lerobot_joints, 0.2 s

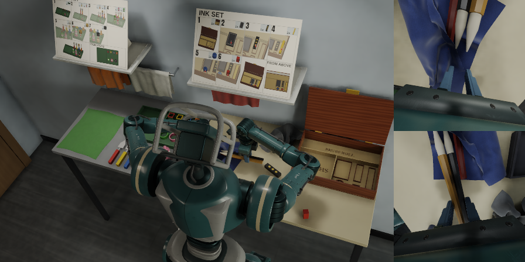R joints 62 14 -76 90 63 -96 -20, 435 -9 61, 0 0 -100, 100 3 0, 28. L joints 73 45 -98 106 71 -73 -26, 422 183 20, 3 -1 -100, -100 0 -3, 27. Torso joints 430. Base. Camera -568 -419 1512, 56 36 -75, 39 -91 -15
{"right_j1.pos": 62.4, "right_j2.pos": 14.4, "right_j3.pos": -76.2, "right_j4.pos": 90.4, "right_j5.pos": 63.4, "right_j6.pos": -95.9, "right_j7.pos": -20.3, "right_grip.pos": 25, "left_j1.pos": 72.9, "left_j2.pos": 45.0, "left_j3.pos": -97.8, "left_j4.pos": 105.6, "left_j5.pos": 71.2, "left_j6.pos": -73.4, "left_j7.pos": -25.8, "left_grip.pos": 25, "t1.pos": 429.5, "forward.pos": 0.0, "left.pos": 0.0, "turn_left.pos": 0.0}

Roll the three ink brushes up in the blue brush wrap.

{"right_j1.pos": 62.4, "right_j2.pos": 14.4, "right_j3.pos": -76.1, "right_j4.pos": 90.4, "right_j5.pos": 63.4, "right_j6.pos": -95.9, "right_j7.pos": -20.3, "right_grip.pos": 20, "left_j1.pos": 72.2, "left_j2.pos": 44.8, "left_j3.pos": -98.0, "left_j4.pos": 105.1, "left_j5.pos": 70.5, "left_j6.pos": -72.7, "left_j7.pos": -25.9, "left_grip.pos": 25, "t1.pos": 429.6, "forward.pos": 0.1, "left.pos": 0.0, "turn_left.pos": 0.0}
